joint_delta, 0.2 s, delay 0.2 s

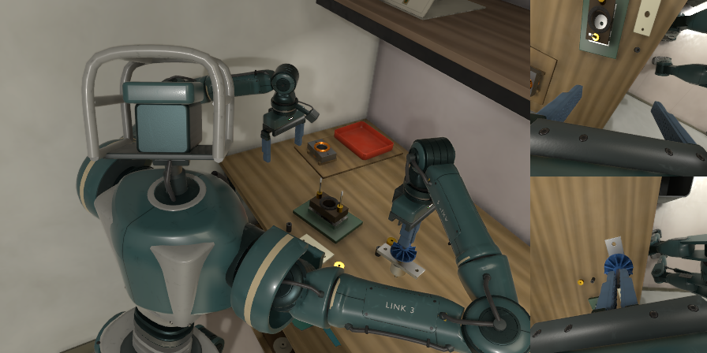R joints 130 77 -103 122 -68 107 -33, 330 -330 270, 0 0 -100, -98 18 0, 7. L joints 97 26 -80 88 96 -103 -36, 481 91 230, -1 -1 -100, -99 17 0, 110. Torso joints 373. Base. Camera -349 -486 930, 62 48 -62, 61 -79 1

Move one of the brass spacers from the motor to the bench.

R500500501499501501500493 L495482497482491506493460 B500500500
